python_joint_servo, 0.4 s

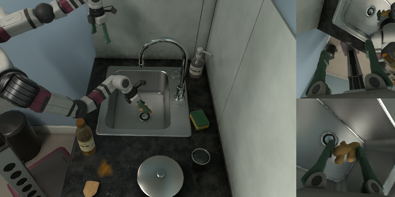R joints 32 4 67 -18 -77 -152, 568 -311 815, 37 -35 -86, -36 -91 21, 59. L joints 98 1 24 -159 115 -154, 541 -27 1131, 0 0 -100, 0 -100 0, 100. Torso joints 766. Camera -26 -957 1857, 46 48 -74, 73 -69 1
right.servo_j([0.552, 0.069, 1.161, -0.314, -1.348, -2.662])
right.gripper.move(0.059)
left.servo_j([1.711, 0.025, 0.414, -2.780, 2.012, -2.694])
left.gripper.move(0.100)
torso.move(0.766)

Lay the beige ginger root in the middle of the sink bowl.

right.servo_j([0.563, 0.045, 0.844, -0.179, -0.976, -2.705])
right.gripper.move(0.049)
left.servo_j([1.714, 0.025, 0.406, -2.779, 2.007, -2.695])
